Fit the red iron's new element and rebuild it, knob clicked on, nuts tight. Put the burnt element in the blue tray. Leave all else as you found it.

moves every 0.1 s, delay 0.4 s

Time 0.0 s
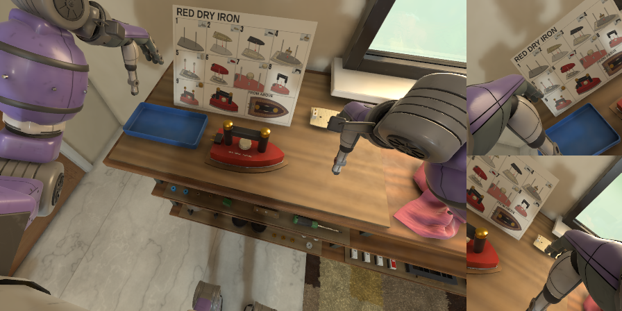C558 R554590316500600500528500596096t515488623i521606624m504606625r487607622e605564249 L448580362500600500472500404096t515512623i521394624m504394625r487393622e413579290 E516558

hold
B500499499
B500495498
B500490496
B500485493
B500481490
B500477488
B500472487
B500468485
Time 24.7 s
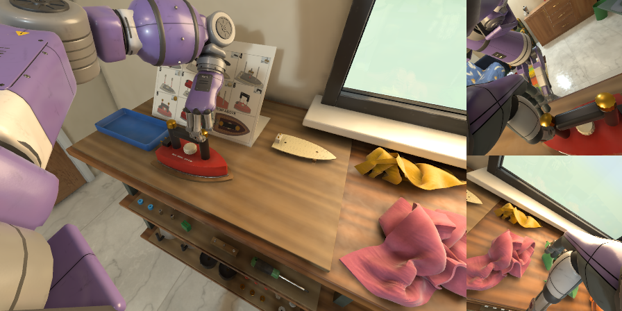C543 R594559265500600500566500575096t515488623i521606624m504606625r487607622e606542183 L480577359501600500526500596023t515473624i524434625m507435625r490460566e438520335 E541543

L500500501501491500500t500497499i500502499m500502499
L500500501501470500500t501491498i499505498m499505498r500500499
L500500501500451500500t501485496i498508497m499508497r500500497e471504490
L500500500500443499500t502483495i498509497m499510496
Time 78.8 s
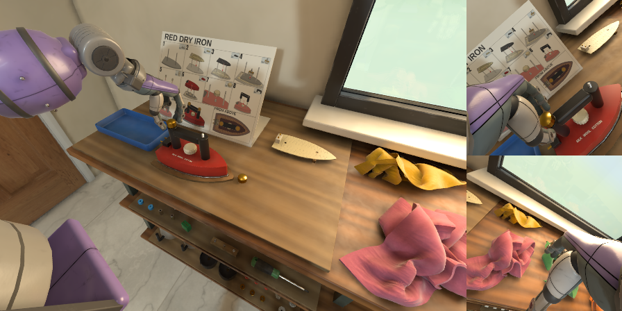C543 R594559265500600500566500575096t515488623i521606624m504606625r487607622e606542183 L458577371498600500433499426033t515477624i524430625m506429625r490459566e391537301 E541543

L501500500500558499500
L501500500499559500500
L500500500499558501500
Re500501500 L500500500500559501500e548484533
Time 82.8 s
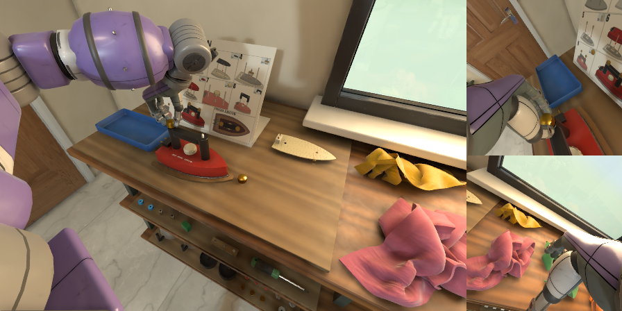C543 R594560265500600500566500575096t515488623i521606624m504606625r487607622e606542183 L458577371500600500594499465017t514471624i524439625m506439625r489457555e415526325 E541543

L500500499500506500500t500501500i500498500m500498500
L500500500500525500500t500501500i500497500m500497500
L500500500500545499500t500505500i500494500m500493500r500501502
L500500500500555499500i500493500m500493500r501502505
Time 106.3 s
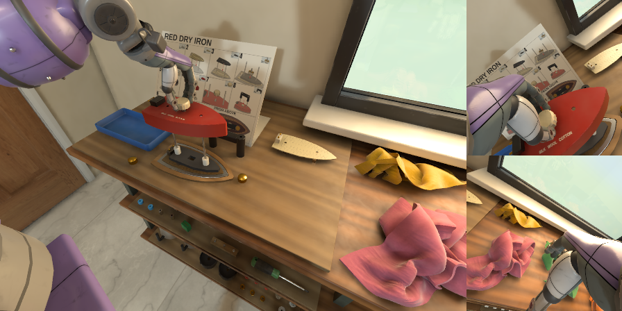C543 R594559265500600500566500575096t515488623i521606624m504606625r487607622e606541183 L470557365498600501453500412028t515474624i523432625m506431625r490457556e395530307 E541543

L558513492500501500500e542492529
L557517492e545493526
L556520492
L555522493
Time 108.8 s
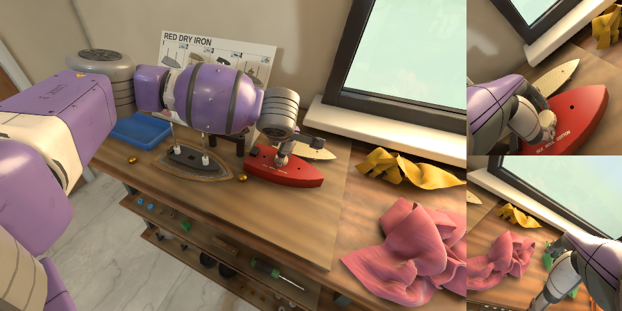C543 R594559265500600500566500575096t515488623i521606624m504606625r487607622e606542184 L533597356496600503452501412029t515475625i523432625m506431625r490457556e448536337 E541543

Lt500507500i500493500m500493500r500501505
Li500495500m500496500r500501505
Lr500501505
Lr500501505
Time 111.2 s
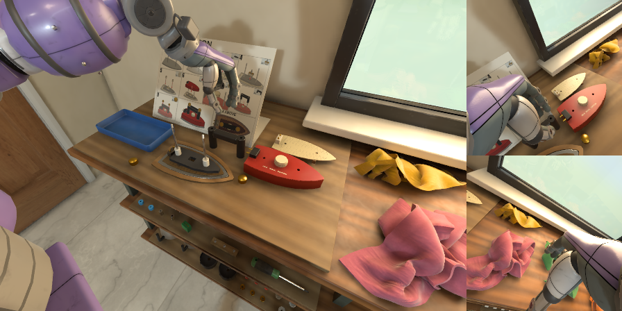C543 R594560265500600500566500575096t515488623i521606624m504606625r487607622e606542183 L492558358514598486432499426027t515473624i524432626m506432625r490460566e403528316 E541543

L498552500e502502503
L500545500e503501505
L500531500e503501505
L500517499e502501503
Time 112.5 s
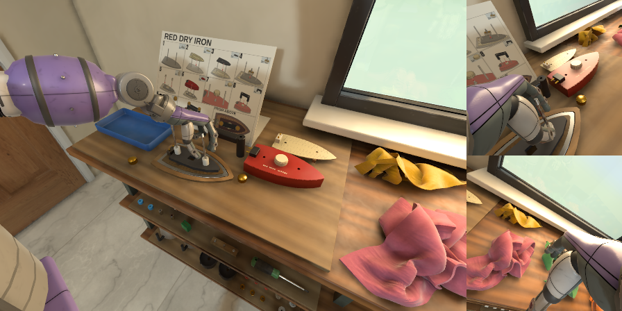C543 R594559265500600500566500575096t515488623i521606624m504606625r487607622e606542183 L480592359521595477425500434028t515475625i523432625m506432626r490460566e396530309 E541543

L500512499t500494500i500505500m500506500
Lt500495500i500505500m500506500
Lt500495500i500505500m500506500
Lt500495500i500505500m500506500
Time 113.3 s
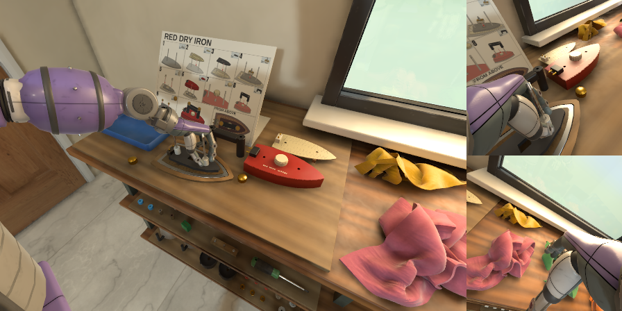C543 R594559265500600500566500575096t515488623i521606624m504606625r487607622e606542183 L480600359521595477425500434013t515468625i523440626m506440626r490460566e398531310 E541543

Lt501487497i499502498m500509498r500500497
L499498500t501490498i499501499m500507498
L500494500t501490498i499503499r500500497
L500487500t501490497m499508497r500500497
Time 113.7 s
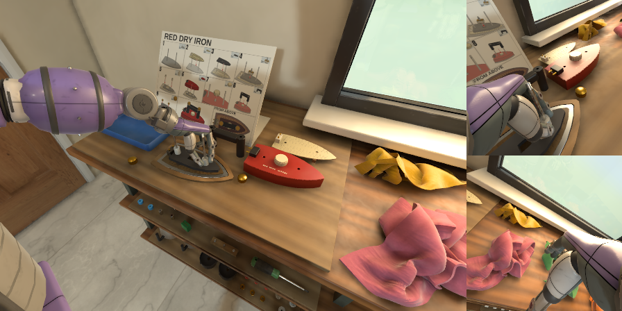C543 R594559265500600500566500575096t515488623i521606624m504606625r487607622e606542183 L480600359521595477425500434012t515469624i524444626m506439626r490460566e398531310 E541543

L500479500i499504498
L500472500t500489497r500500497
L500470500i499504498r500500497
L500471500
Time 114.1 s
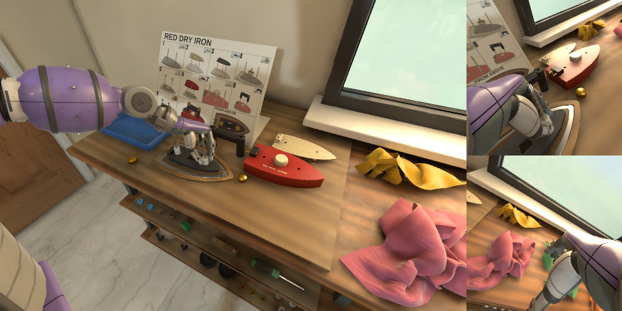C543 R594559265500600500566500575096t515488623i521606624m504606625r487607622e606542183 L480599359520595477425500434010t516467625i524443626m507440626r490460563e397531310 E541543

Re500500499 L500470500r500499497e497502496
L500470500
L500470500i499505499
L500471499t499488496m500508496r500499499
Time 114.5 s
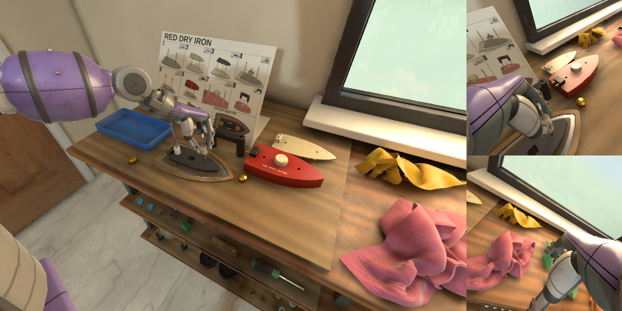C543 R594559265500600500566500575096t515488623i521606624m504606625r487607622e606542183 L480588359521595477425500434009t516466625i524443625m506440626r490459559e396530308 E541543

L501468499500501500500
L502476490500504500500r500499499
L505490476500508500500t500487496
L507508465500512500500
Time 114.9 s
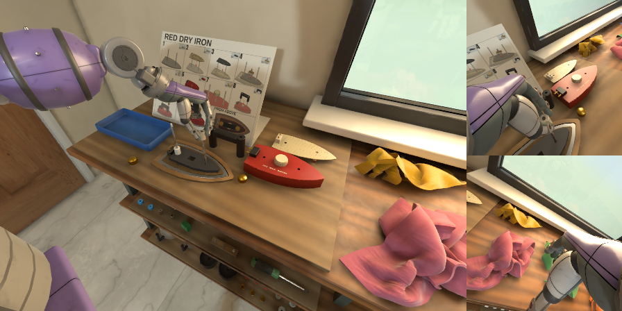C543 R594559265500600500566500575096t515488623i521606624m504606625r487607622e606542183 L480576359520595477425500434009t516466625i523443625m506440627r490458557e395530307 E541543

L507523461499515500500
L507535462499517500500i499505498m500509496
L506542467500517500500e499504499
L505546474500516500500e503504505
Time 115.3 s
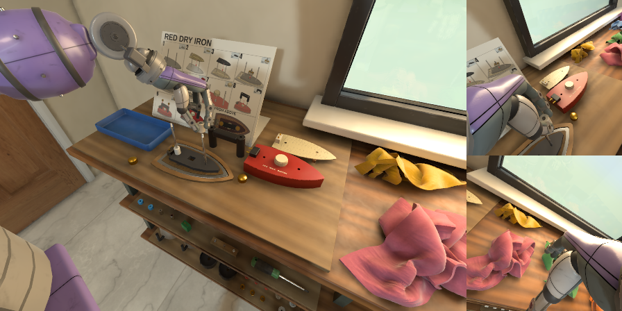C543 R594559265500600500566500575096t515488623i521606624m504606625r487607622e606542183 L481569352519595476420500440009t515466625i523444625m506440626r490457556e394530306 E541543

L504550483500515500500e508503512
L502546491499511500500e510501513
L501538496e509502511
L500523499500501500500e505502506
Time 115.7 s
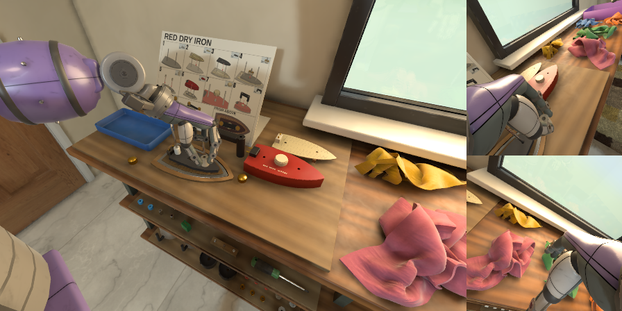C543 R594559265500600500566500575096t515488623i521606624m504606625r487607622e606542183 L484583338512595472408500460009t515466625i523444625m506440626r490457556e392530304 E541543

L500510500
hold
hold
hold
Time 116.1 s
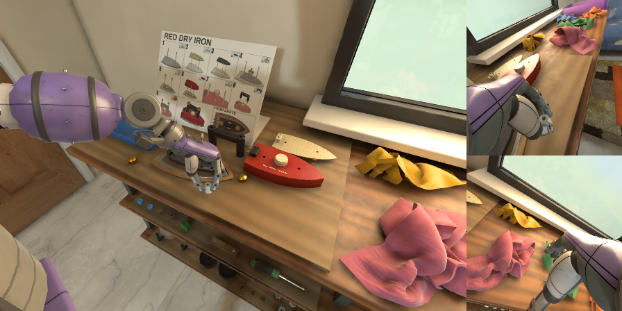C543 R594559265500600500566500575096t515488623i521606624m504606625r487607622e606542184 L484600334508595470404500472009t515466625i523444625m506440626r490457556e396531308 E541543

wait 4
L500504499507500501500
L501508498512500501500
L501509498509500500500
L500508499504500500500t500490497i499503499m500507497
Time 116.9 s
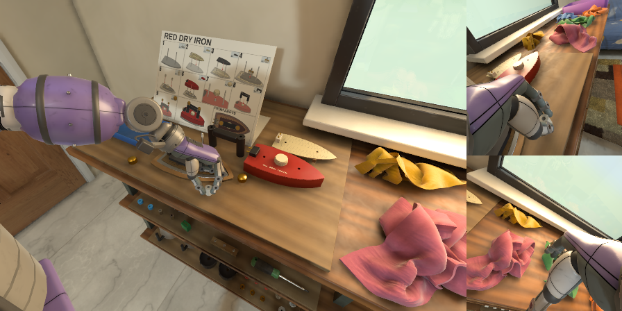C543 R594559265500600500566500575096t515488623i521606624m504606625r487607622e606542184 L484601334508595470404500472009t515466625i523444625m506440626r490457556e396531309 E541543

L500505500t500496499i500501500m500502499
Lt500501500i500499500m500499500
Lt500501500i500499500m500499500
Lt500502500i500498500m500498500
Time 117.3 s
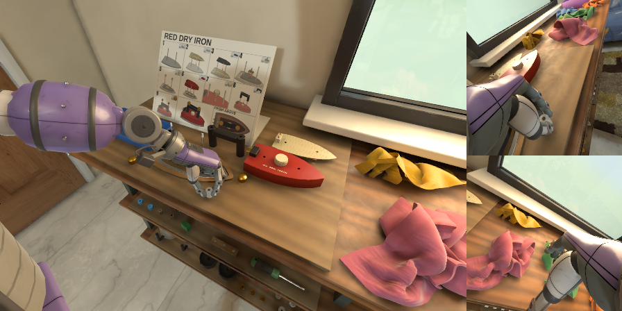C543 R594559265500600500566500575096t515488623i521606624m504606625r487607622e606542184 L484604334508598481404502472009t515466625i523444625m506440626r490457556e395531308 E541543

Lt500502500i500497500m500498500
Lt500505500i500493500m500495500r500501502
Lt500507500i500490500m500493499r500501505
Lr500503506
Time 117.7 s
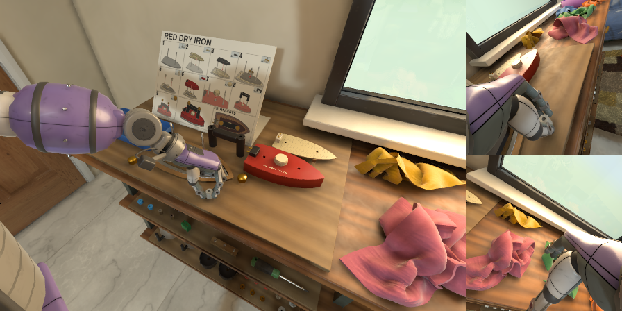C543 R594559265500600500566500575096t515488623i521606624m504606625r487607622e606542184 L484605334508598482404502472013t515468625i524443625m506438627r490457556e396531308 E541543

Lt500503499m500497499r500502506
Lr500501505
Lr500500504
hold
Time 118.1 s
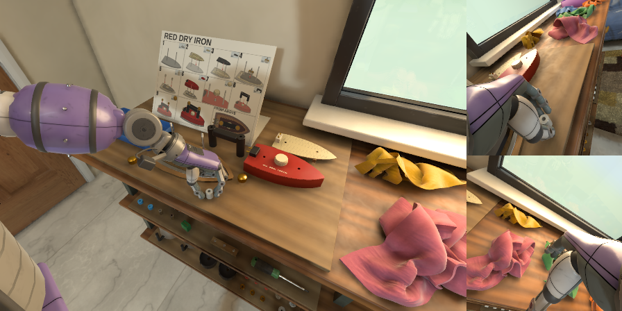C543 R594559265500600500566500575096t515488623i521606624m504606625r487607622e606542184 L484605334508598482404502472025t515474625i524435625m506433626r490458559e396531308 E541543

hold
L500482500500499500500
L499462502500498500500
Re499500500 L495449506499495500500e489499484
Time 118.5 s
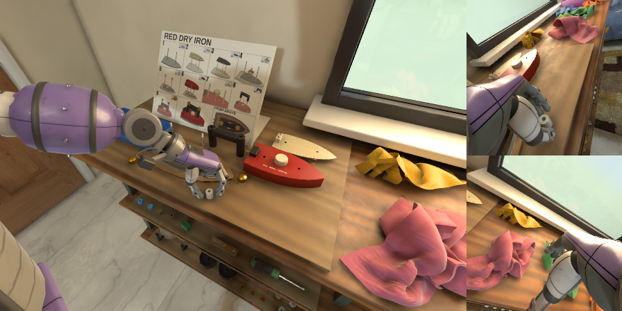C543 R594559265500600500566500575096t515488623i521606624m504606625r487607622e606542184 L484605334508598482404502472029t515475624i524432625m506431625r490460565e396531308 E541543

L491449511497492499500e490503484
L486448519497490499500
L482452524497490499500
L479456529497491499500
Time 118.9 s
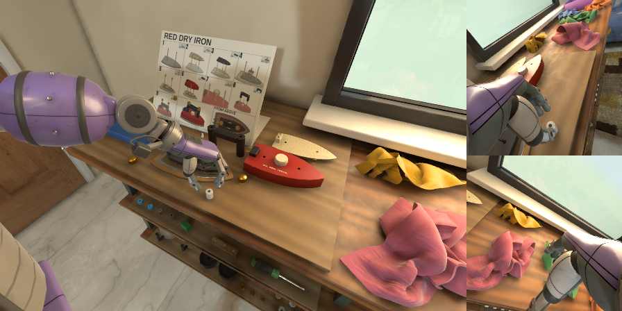C543 R594559265500600500566500575096t515488623i521606624m504606625r487607622e606542184 L484595334508598482405502470029t515475624i524432625m506431625r490460566e394530306 E541543

L476460534497491499500
L473468538497491500500
L471475541498490500500
L469489543498490500500
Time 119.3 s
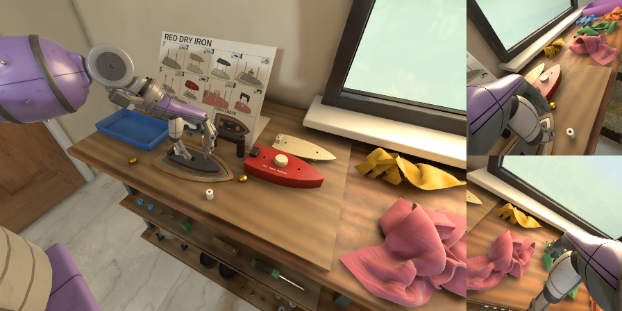C543 R594559265500600500566500575096t515488623i521606624m504606625r487607622e606543184 L478575343512597480410502457029t515475624i524432625m506431625r490460566e390531300 E541543

L470505541498490499500
L476526533498490499500
Re500499500 L484543522498491500500e501505502
L492554511499494500500
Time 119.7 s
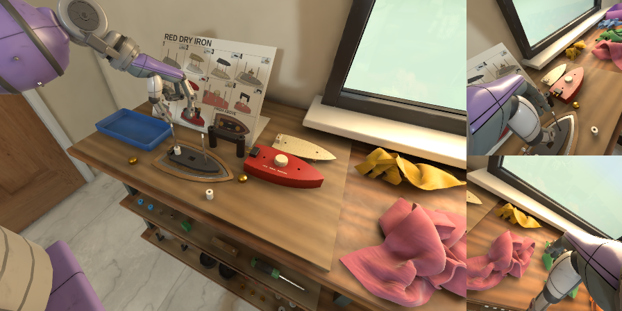C543 R594559265500600500566500575096t515488623i521606624m504606625r487607622e606543184 L467563358516596478416501445029t515475624i524432625m506431625r490460566e391530302 E541543

L497556504
L499548500
L500535499
L500520500
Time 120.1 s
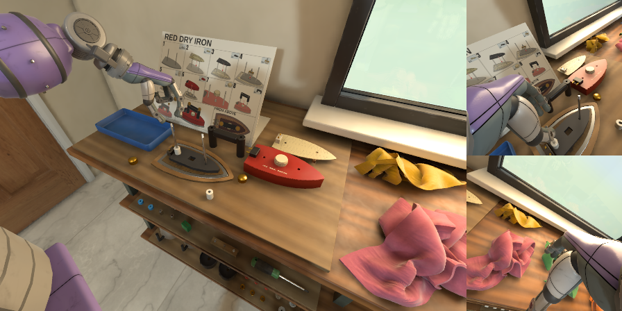C543 R594559265500600500566500575096t515488623i521606624m504606625r487607622e606543184 L459574371520595476424500435029t515475624i524432625m506431625r490460566e393530304 E541543

L500507500
hold
hold
L500510499
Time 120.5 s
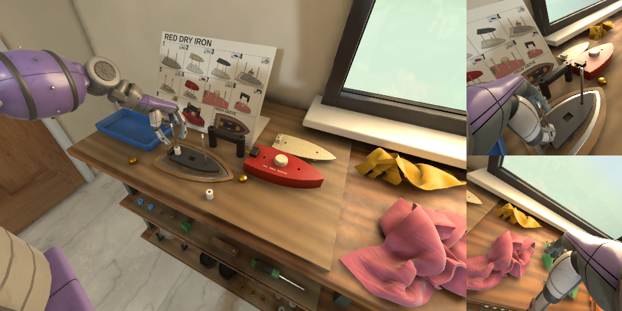C543 R594559265500600500566500575096t515488623i521606624m504606625r487607622e606543184 L458592371521595477425500434029t515475624i524432625m506431625r490460566e393531305 E541543

L500519499t500499500i500503500m500503500
L500520500t500496500i500505500m500505500
L500515500i500505500m500505500
L500509500i500505500m500505500
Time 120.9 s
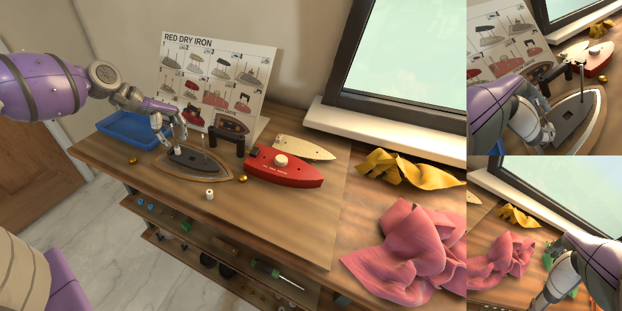C543 R594559265500600500566500575096t515488623i521606624m504606625r487607622e606543184 L458593371521595477425501434029t515475624i524432625m506431625r490460566e394531305 E541543

Lt500497501i500505500m500505500
Li500505500m500505500
Lt500496500i500506500m500505500
Lt500494500i500506500m500505500
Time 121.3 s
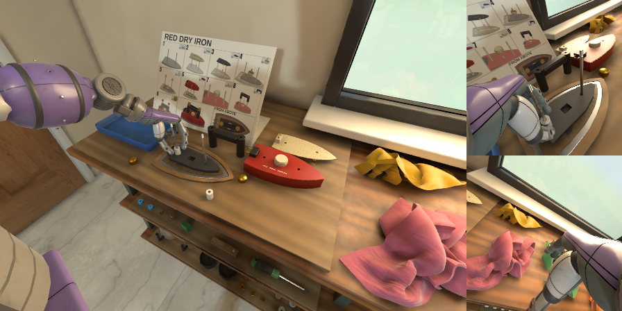C543 R594559265500600500566500575096t515488623i521606624m504606625r487607622e606543184 L458600371521595477425500434021t515472624i524436625m506436625r490460566e395532307 E541543

Lt500494500i500506500m500500499
Lt500497499i500502499m500502499
Lt500493497i499503498m500505497r500500499
L500499500t501491497i499504498m500507498r500500497
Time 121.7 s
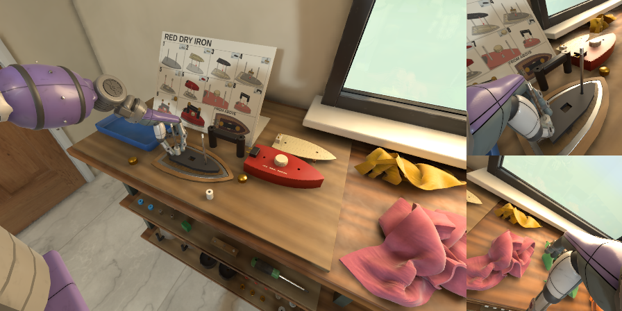C543 R594559265500600500566500575096t515488623i521606624m504606625r487607622e606543184 L458601371521595477425500434013t515470625i524442626m506440626r490460566e395532307 E541543

L500496500
L500491500t501491498r500500497
L500483499r500500497
L500475499
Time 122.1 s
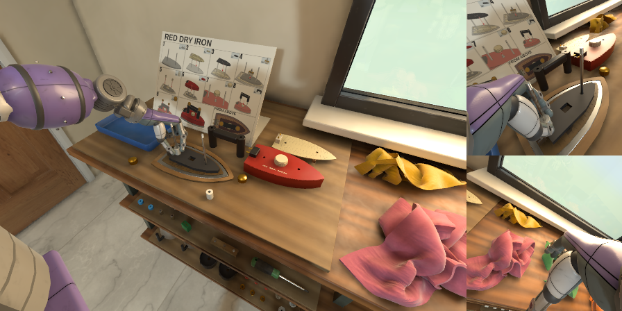C543 R594559265500600500566500575096t515488623i521606624m504606625r487607622e606543184 L458601371521595477425500434011t515468624i524444625m507441625r490460565e395532307 E541543

L500471500r500500497
L500471500
L500470500r500499497
L500470499e497501497
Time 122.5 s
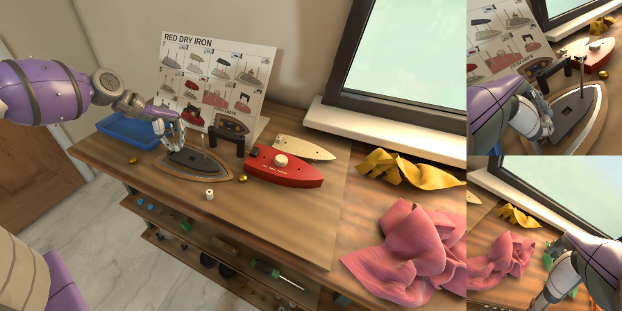C543 R594559265500600500566500575096t515488623i521606624m504606625r487607622e606543184 L458596371521595477425501434010t515468624i524445625m507441626r490460561e394531306 E541543

L500471500499500500500e499502499
L500470500r500499499e500501500
L501468501e502499501
L502470503500502500500
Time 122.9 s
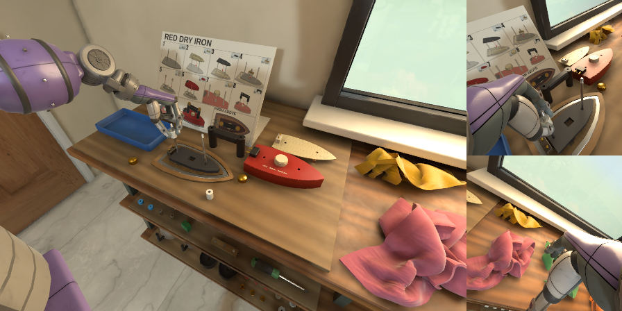C543 R594559265500600500566500575096t515488623i521606624m504606625r487607622e606543184 L458584371520595477425500434010t515468625i524444626m507441626r490459558e393530304 E541543

L509482515500506500500r500499499
L516499528500511500500
L521517536500514500500
L521530536500515500500t501490497i498505498m499507497
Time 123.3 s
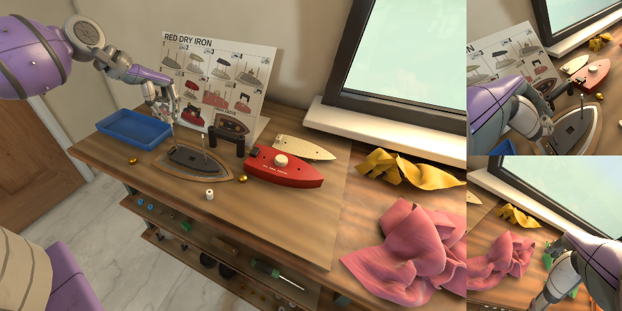C543 R594559265500600500566500575096t515488623i521606624m504606625r487607622e606543184 L458571371521595477425500434010t515468625i524444626m507441626r490458557e393531304 E541543

L518539532500516500500t502488497r500499500
L515544528501516500500t502487496i498506498m499508496
L511550520501515501500
L507550513501513501500t501487496m500507497
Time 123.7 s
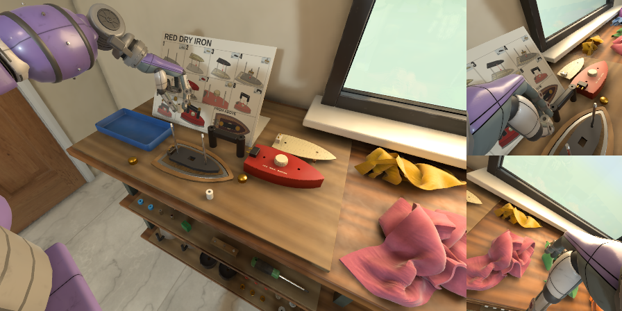C543 R594559265500600500566500575096t515488623i521606624m504606625r487607622e606543184 L465572382517595473415500447010t515468625i524444626m507441626r490457556e402529315 E541543

L503542506501508500500
L501532502
L499517501
L499506500t499491498i499504499m500506498
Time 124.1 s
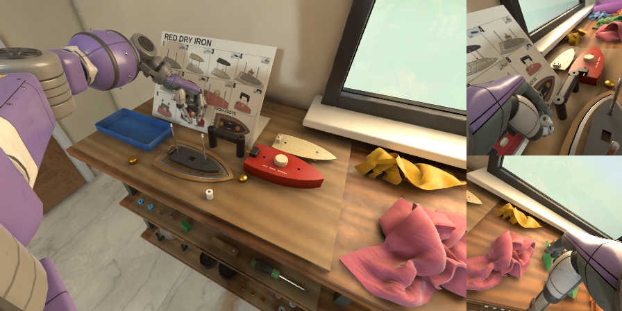C543 R594559265500600500566500575096t515488623i521606624m504606625r487607622e606543184 L471591392510595470406500467009t516467624i523444626m506442625r490457556e423534330 E541543

hold
hold
Lm499506497
hold
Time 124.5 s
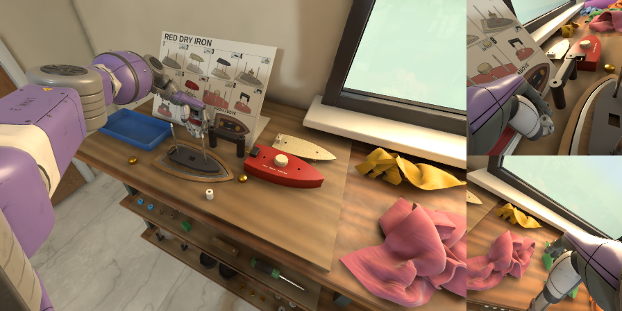C543 R594559265500600500566500575096t515488623i521606624m504606625r487607622e606543184 L471602393510595470404501472009t516467624i523444626m506442626r490457556e433541333 E541543

L500502500504500501500
L501507499510500501500e476491492
L500509498511500501500
L500508498
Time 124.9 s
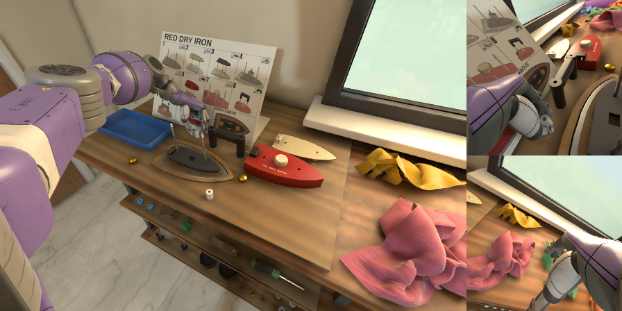C543 R594559265500600500566500575096t515488623i521606624m504606625r487607622e606543184 L471602393509595470404501472010t515468625i523445626m506442626r490457556e433541333 E541543

L500506499502500500500t500495499i500502499m500503499
L501503500t500499500i500501500m500501500
Lt500501500i500499500m500499500
Lt500501500i500498500m500498500
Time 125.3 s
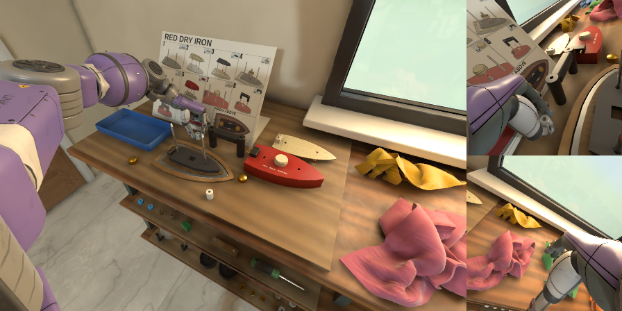C543 R594559265500600500566500575096t515488623i521606624m504606625r487607622e606543184 L471604393508598481404502472010t515468625i523445626m506442626r490457556e426538331 E541543

Lt500502500i500497500m500498500
Lt500503500i500496500m500497500
Lt500507499i500489499m500492499r500502504
Li500489499m500492499r500501505
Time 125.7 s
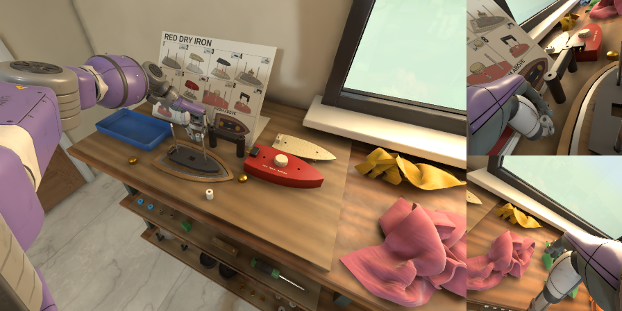C543 R594559265500600500566500575096t515488623i521606624m504606625r487607622e606543184 L471606393508598482404503472012t515470625i524444626m506441626r490457556e425539330 E541543

Lt500503500i500492500r500501505
Lr500501505
Lt500499500r500501504
Lr500502504
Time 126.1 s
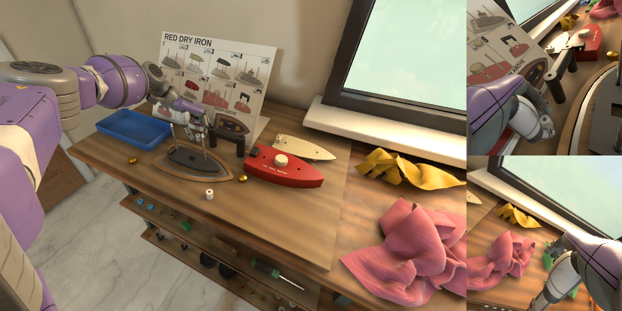C543 R594559265500600500566500575096t515488623i521606624m504606625r487607622e606543184 L471606393508598482404503472023t515474625i524437625m506435626r490458558e425539330 E541543

hold
hold
hold
L500483500t500505500i500495500m500495500
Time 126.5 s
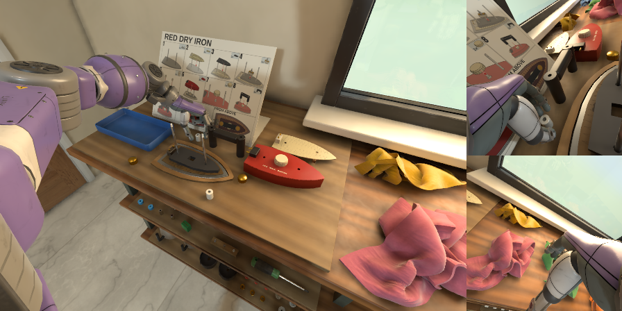C543 R594559265500600500566500575096t515488623i521606624m504606625r487607622e606543184 L471606393508598482404503472030t515476625i524431626m506431625r490459564e425539330 E541543

L501467501500499500500t500511500i500489500m500489500
L504462504501497500500t500516500i500484500m500484500
L509466506501494501500t500515500i500486500m500486500
L513466505502489502500
L516462499503484503500
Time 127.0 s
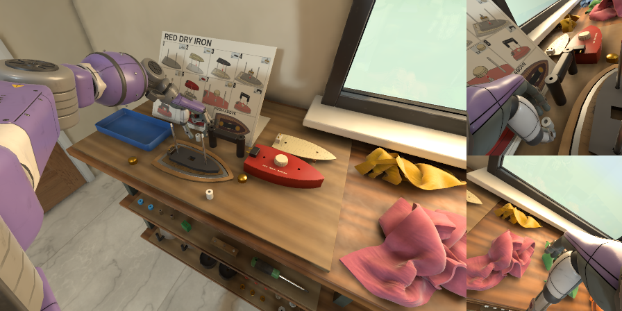C543 R594559265500600500566500575096t515488623i521606624m504606625r487607622e606543183 L471601393508598482404503472034t515478625i524429626m506429625r490460566e424538330 E541543

L512464483504481503500
L507472468504480503500
L499488459503480503500
L496500456503480503500
